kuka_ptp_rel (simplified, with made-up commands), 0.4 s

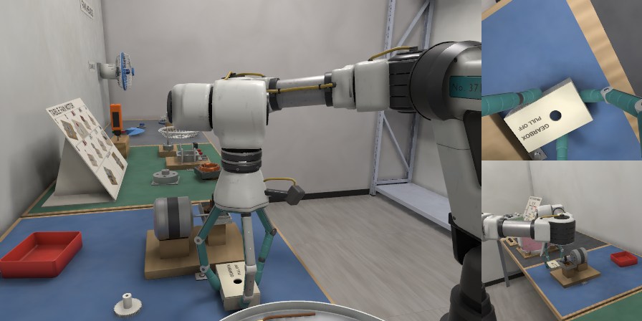R joints 89 35 -86 114 -97 93 -136, 432 -46 18, 1 -1 -100, 82 57 0, 56, tips 0 -35 198, 26 16 199, -32 19 199. Torso joints 255. Camera 505 446 357, -14 -96 -24, -99 15 0

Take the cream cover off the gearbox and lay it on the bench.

PTP_REL {A1 0.14, A2 -0.15, A3 -0.03, A4 -0.04, A5 -0.21, A6 0.15, A7 0.12}
GRIP(53.7)
SET_thumb({thumb_x 0.0, thumb_y -27.7, thumb_z 7.1})
SET_index({index_x 33.2, index_y 19.6, index_z 12.4})
SET_middle({middle_x -35.0, middle_y 23.9, middle_z 12.5})
